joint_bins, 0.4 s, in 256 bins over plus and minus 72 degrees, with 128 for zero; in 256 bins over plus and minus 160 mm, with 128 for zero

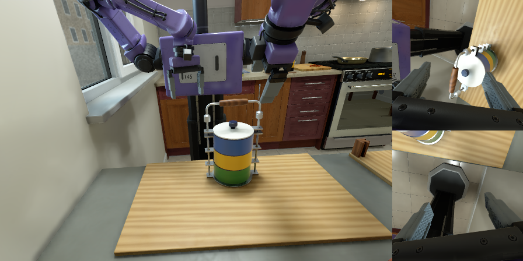R joints 150 26 62 134 115 74 36, 282 -51 262, 0 0 -100, 42 -91 0, 94. L joints 127 24 50 73 25 -139 4, 470 160 325, -57 -6 -82, 82 6 -58, 94. Torso joints 781. Base. Camera 949 37 422, -90 -9 -42, -7 100 -6

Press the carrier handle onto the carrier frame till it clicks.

128 128 128 128 128 128 128 255 128 127 128 127 128 128 128 255 128 128 128 128
